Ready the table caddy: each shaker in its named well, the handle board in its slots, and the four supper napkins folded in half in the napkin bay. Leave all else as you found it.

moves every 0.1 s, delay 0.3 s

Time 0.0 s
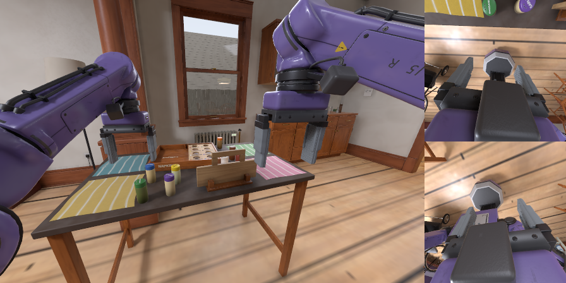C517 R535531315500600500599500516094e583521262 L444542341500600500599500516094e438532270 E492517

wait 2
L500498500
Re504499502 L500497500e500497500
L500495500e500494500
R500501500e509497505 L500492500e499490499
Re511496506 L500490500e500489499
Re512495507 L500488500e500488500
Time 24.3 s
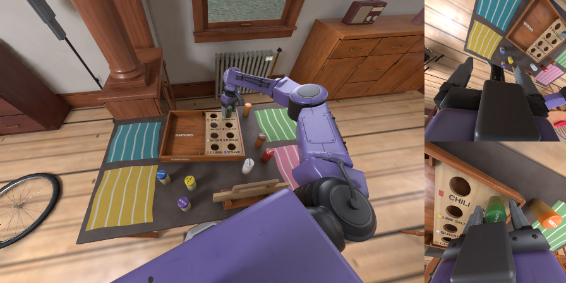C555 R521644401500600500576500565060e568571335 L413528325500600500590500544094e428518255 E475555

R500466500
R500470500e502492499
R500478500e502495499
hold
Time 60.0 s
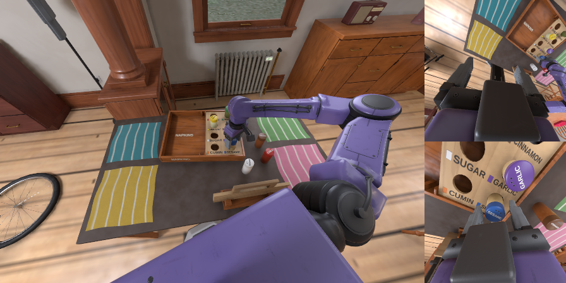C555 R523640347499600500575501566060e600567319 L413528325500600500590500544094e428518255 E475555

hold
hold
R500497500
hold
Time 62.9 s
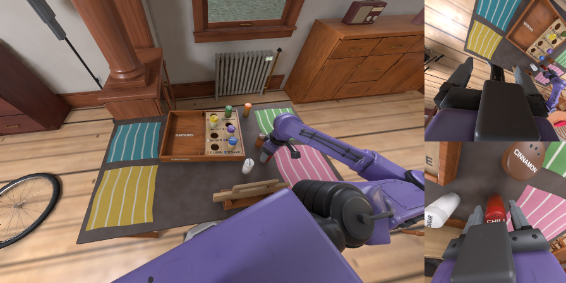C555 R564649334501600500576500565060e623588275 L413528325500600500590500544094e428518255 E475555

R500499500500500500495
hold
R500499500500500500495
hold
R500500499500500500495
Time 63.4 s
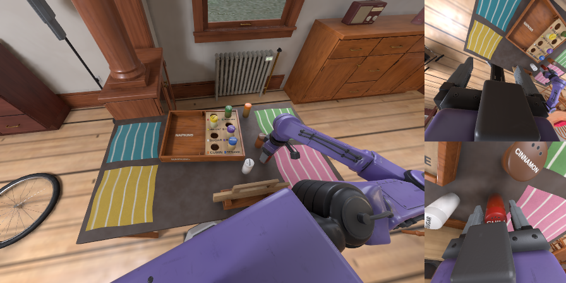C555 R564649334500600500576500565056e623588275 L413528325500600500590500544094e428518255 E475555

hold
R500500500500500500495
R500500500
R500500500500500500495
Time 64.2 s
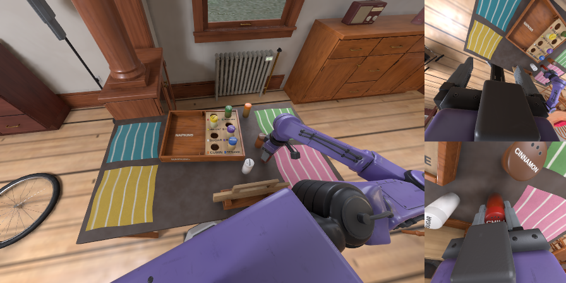C555 R564649333500600500576500565039e623588275 L413528325500600500590500544094e428518255 E475555

hold
R500492500
R500483500
R499471500
R499461499
R499451499
R499443500
R495437505
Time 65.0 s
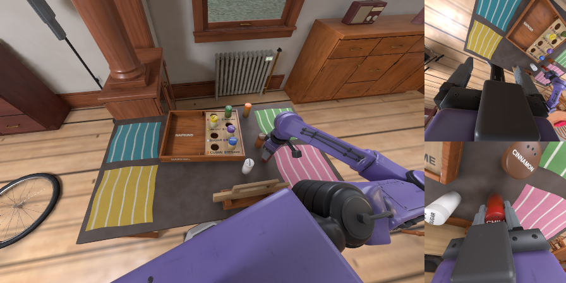C555 R564645333500600500576500565039e623588275 L413528325500600500590500544094e428518255 E475555

R489436512
R475449526
R462466540
R452483551
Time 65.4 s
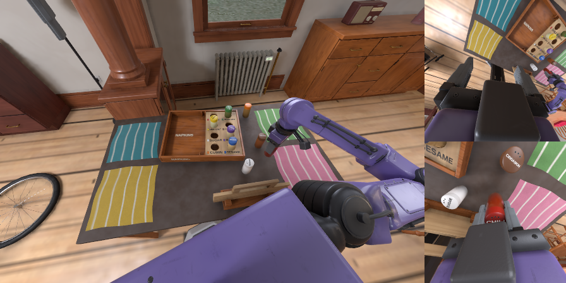C555 R563630334500600500576500565039e624585276 L413528325500600500590500544094e428518255 E475555

R447493556
R446498558
R446499558
R446500558
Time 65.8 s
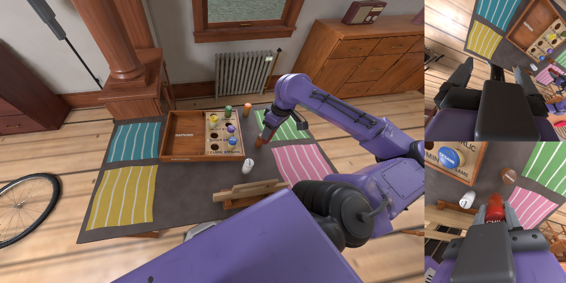C555 R553617345501600499576500565039e617573298 L413528325500600500590500544094e428518255 E475555

R445500559
R445500559
R445500560e437486544
R446500559
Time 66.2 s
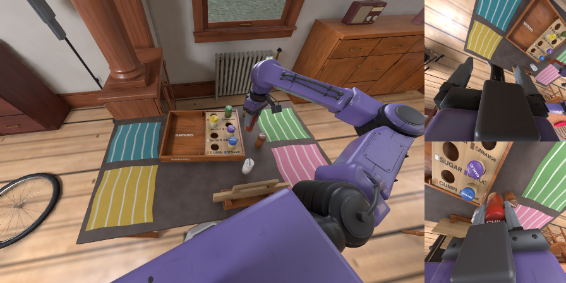C555 R537616362501600499576500565039e602564316 L413528325500600500590500544094e428518255 E475555

R446500558
R447501557
R449502555e423503524
R455510549e428511518
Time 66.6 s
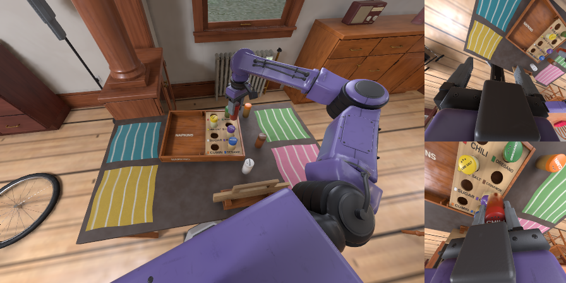C555 R522616377501600499576500565039e588561326 L413528325500600500590500544094e428518255 E475555

R462520541
R475532528
R486539517
R495540509
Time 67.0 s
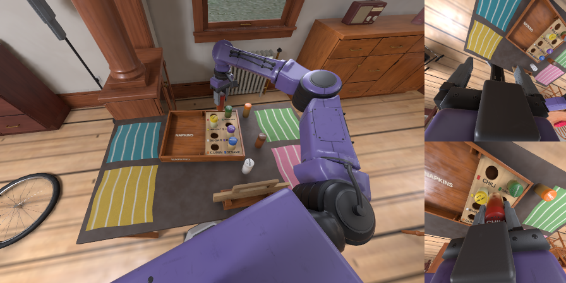C555 R506617393501600499576500565039e565561334 L413528325500600500590500544094e428518255 E475555

R499537504
R501531502
R501524501
R501516500
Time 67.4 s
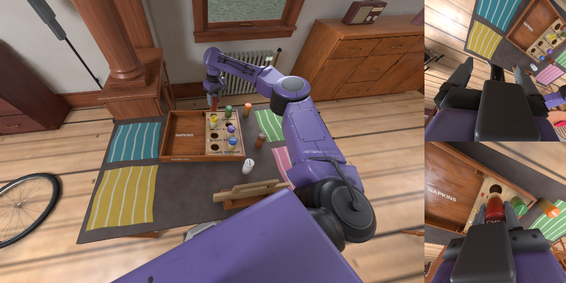C555 R500627400500600499576500565039e553566336 L413528325500600500590500544094e428518255 E475555

hold
hold
hold
hold
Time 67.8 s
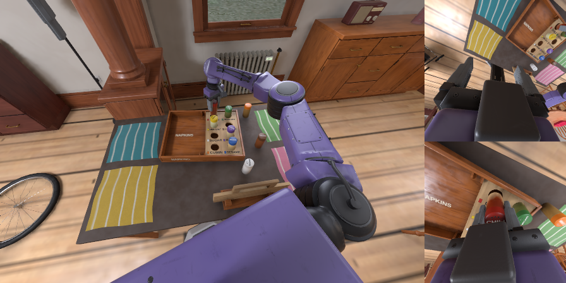C555 R500636401500600500576500565039e552570336 L413528325500600500590500544094e428518255 E475555

R500501500
R499503500500500501500
R500505500
R500507500
R500510500
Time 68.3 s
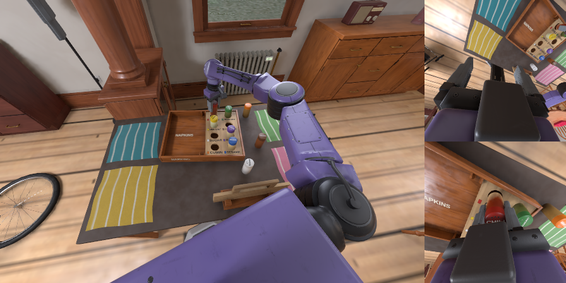C555 R500636401500600500576500565039e552570336 L413528325500600500590500544094e428518255 E475555

R500513499e500509500
R500516499
R500516500
R500515500
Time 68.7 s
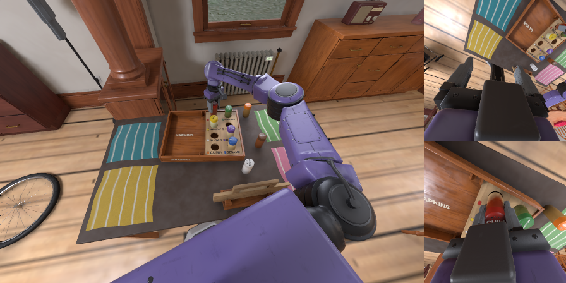C555 R500638401500600500576500565039e552571336 L413528325500600500590500544094e428518255 E475555

R499513500
R500510500
R500507500
hold
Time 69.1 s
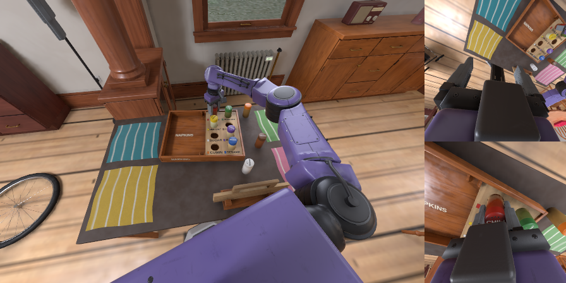C555 R500643401500600500576500565039e552574336 L413528325500600500590500544094e428518255 E475555

hold
hold
R500501500500499500521
hold
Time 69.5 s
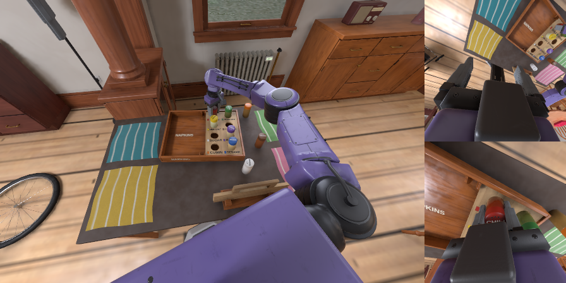C555 R500646401500600500576500565039e551575336 L413528325500600500590500544094e428518255 E475555

hold
hold
hold
hold
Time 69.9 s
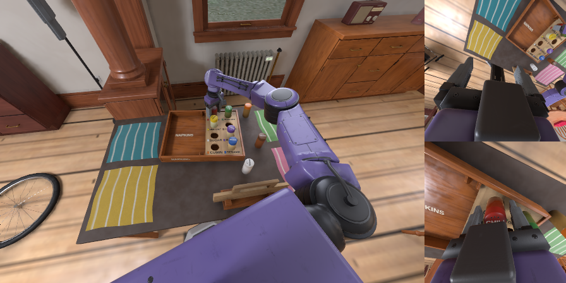C555 R500646401500600500575500566060e551575336 L413528325500600500590500544094e428518255 E475555

R500498499
R500494499
R500487500
R500479500
R500473500
R500468499
R500466499
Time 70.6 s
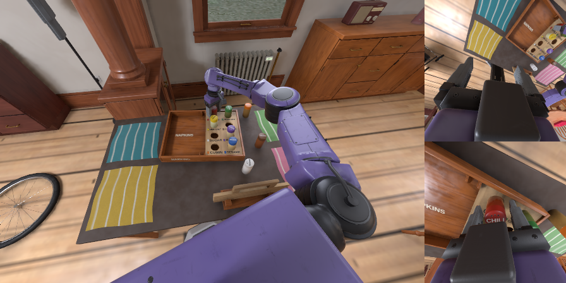C555 R500643401500600500575500566060e552573336 L413528325500600500590500544094e428518255 E475555

R500466500e503487499
R500470500e502490499
R500478500
hold
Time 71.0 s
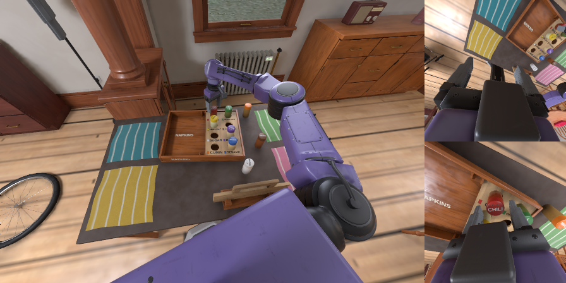C555 R500634401499600500575500566060e553569336 L413528325500600500590500544094e428518255 E475555

hold
hold
hold
hold
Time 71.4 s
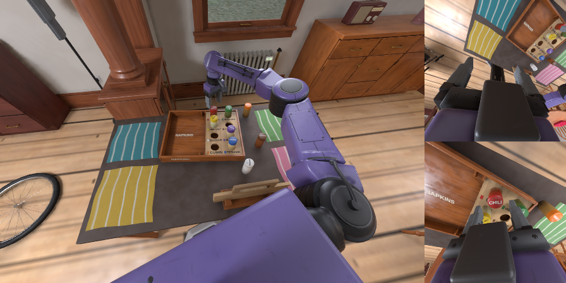C555 R500628401500600500575500566060e553567336 L413528325500600500590500544094e428518255 E475555

R508499494
R517499487
R528499479
R536499472
R544499466500501500500e563495486
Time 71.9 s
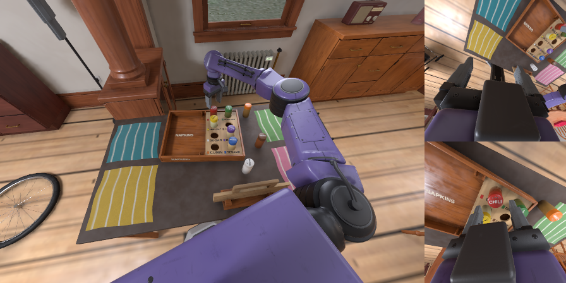C555 R501628400500600500575500566060e556566336 L413528325500600500590499544094e428518255 E475555

R551499461e569498480
R557499456e572501473
R561498453e573503466
R563498451e570506460
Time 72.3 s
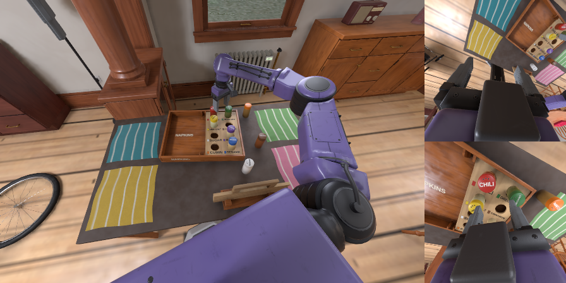C555 R511628392500600501576500565060e568565334 L413528325500600500590500544094e428518255 E475555

R564498450
R564498450
R564499450
R562502451
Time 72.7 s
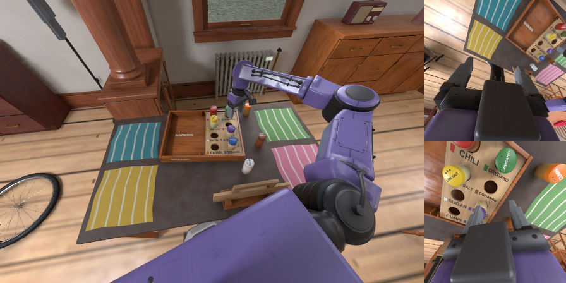C555 R529627379499600501576500565060e590565326 L413528325500600500590500544094e428518255 E475555

R558507454499500499500
R548519462
R536532472
R522540483
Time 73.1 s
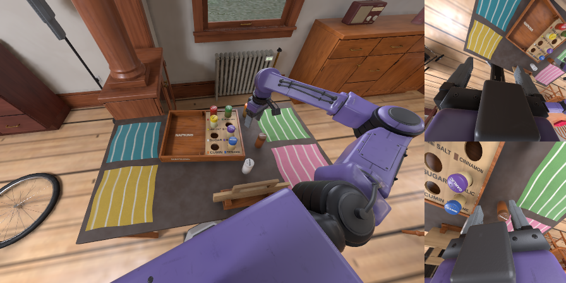C555 R548627365499600501576500565060e609569310 L413528325500600500590500544094e428518256 E475555

R512544491
R505541496
R503536498
R501529499
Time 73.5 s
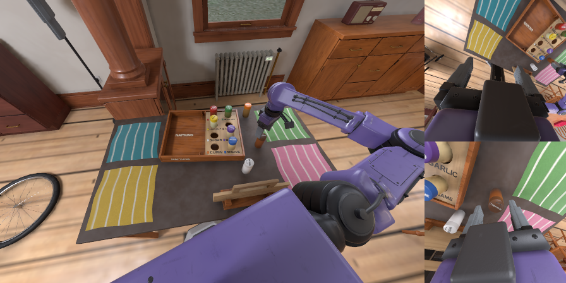C555 R559637357500600500576500565060e618576297 L413528325500600500590500544094e428518256 E475555

R500521500
R500514500
hold
hold
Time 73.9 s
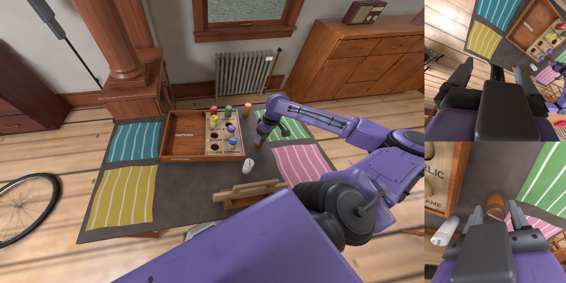C555 R560647356500600500576500565060e617576297 L413528325500600500590500544094e428518256 E475555

hold
hold
R500500500500500500495
hold
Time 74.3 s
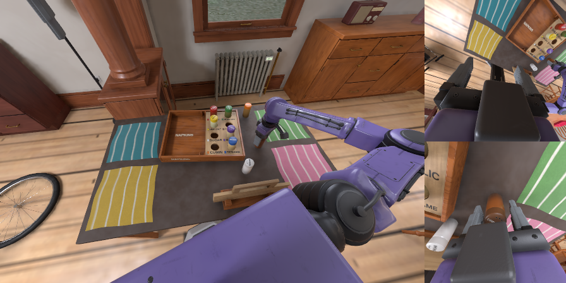C555 R560649356500600500576500565060e617576298 L413528325500600500590500544094e428518256 E475555

hold
R500499500500500500495
hold
R500499500500500500495
hold
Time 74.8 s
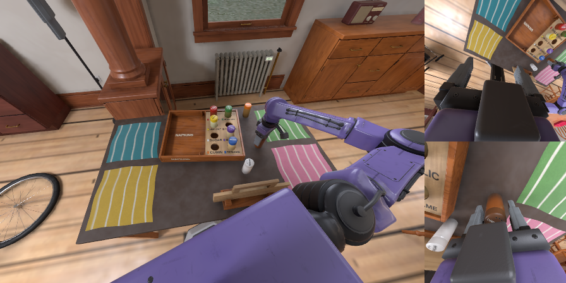C555 R560649356500600500576500565050e617576298 L413528325500600500590500544094e428518256 E475555

R500500500500500500495
hold
R500500500500500500495
hold
